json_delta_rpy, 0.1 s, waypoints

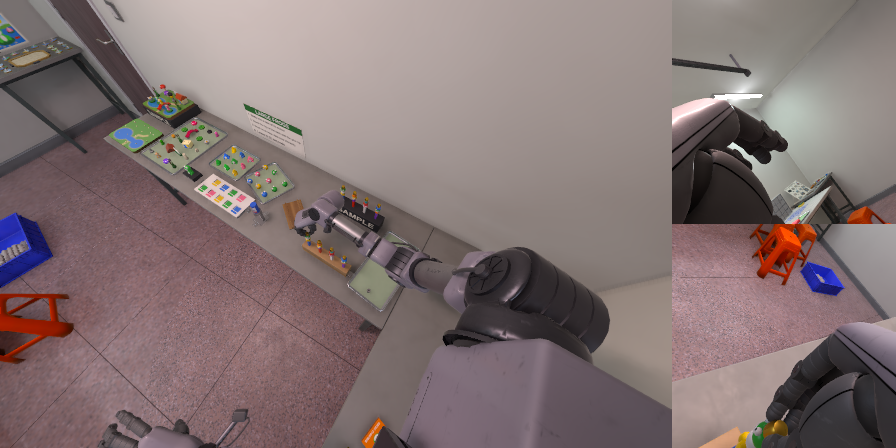R 533 -347 163, -1 -1 -100, 84 54 -1, 8, tips 14 34 124, 21 57 125, 5 57 125, -11 40 59, -27 38 54. L 443 257 383, 75 26 -61, -59 -17 -79, 96, tips 15 12 123, 26 -105 124, 5 -106 125, -16 -106 122, -40 -102 103. Base. Camera 197 -56 983, 28 -42 -87, -83 -55 0

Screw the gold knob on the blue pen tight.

{"right": {"position": {"x": 0.1, "y": 1.9, "z": -0.1}, "rotation": {"roll": -0.1, "pitch": -0.4, "yaw": -38.5}, "grip": 0.00, "thumb": {"thumb_x": 2.9, "thumb_y": 13.7, "thumb_z": -4.9}, "index": {"index_x": -1.0, "index_y": -9.0, "index_z": -3.0}, "middle": {"middle_x": 0.0, "middle_y": -4.3, "middle_z": -1.8}, "ring": {"ring_x": 0.0, "ring_y": 1.0, "ring_z": -2.0}, "little": {"little_x": 0.0, "little_y": 1.0, "little_z": -2.0}}, "left": {"position": {"x": 0.1, "y": 0.3, "z": 0.3}, "rotation": {"roll": -0.2, "pitch": 0.4, "yaw": 0.0}}, "base": {"forward": -0.2, "left": -0.2, "turn_left": 0.0}}
